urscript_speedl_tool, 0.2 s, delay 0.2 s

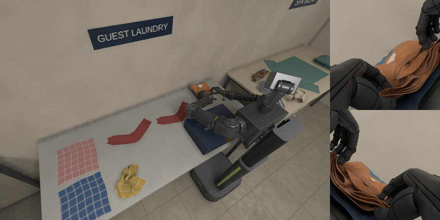R 532 1051 1129, -50 76 41, -53 -64 55, 11, tips 13 30 104, 18 54 105, 3 53 105, -10 48 102, -23 50 91. L 422 1050 1070, -3 90 43, 20 42 -88, 13, tips 13 -29 104, 18 -55 105, 3 -54 106, -10 -49 102, -24 -51 92. Base. Camera 1116, 4 77 64, 100 -5 0

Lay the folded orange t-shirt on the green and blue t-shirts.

speedl(in_tool([0.011, -0.023, -0.052, 0.20, -0.02, 0.01]), a=5) # right
rq_move(224) # right
set_thumb([0.000, 0.000, 0.000]) # right
set_index([0.000, 0.000, 0.000]) # right
set_middle([0.000, 0.000, 0.000]) # right
set_ring([0.000, 0.000, 0.000]) # right
set_little([0.000, 0.000, 0.000]) # right
speedl(in_tool([0.008, 0.033, -0.040, -0.22, 0.01, -0.02]), a=5) # left
rq_move(218) # left
set_thumb([0.000, 0.000, 0.000]) # left
set_index([0.000, 0.000, 0.000]) # left
set_middle([0.000, 0.000, 0.000]) # left
set_ring([0.000, 0.000, 0.000]) # left
set_little([0.000, 0.000, 0.000]) # left
set_base([0.000, 0.000, 0.00])
